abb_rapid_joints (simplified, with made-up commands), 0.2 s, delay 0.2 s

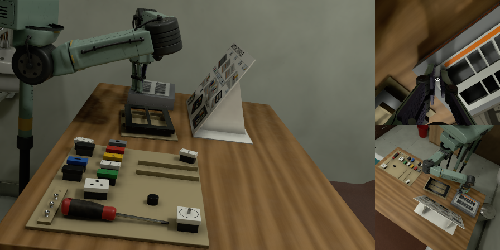R joints -12 109 -83 110 -70 90 143, 381 423 67, 0 0 -100, 34 94 0, 7. Torso joints 583. Base. Camera 939 -1144 454, -21 93 -29, 95 26 14
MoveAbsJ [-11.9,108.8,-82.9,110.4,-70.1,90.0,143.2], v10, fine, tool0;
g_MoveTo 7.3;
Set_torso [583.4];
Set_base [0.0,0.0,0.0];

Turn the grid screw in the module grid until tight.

g_MoveTo 22.3;
Set_base [-0.1,0.1,0.0];
